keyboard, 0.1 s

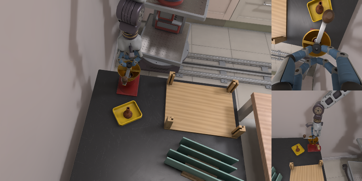R 12 745 609, 0 100 -1, -99 0 -13, 19, tips 18 -17 147, 18 18 147, -18 4 142, -18 -5 143. Base. Camera 929, 5 85 52, 100 -6 0

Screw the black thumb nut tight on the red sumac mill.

> d2 e5 x15
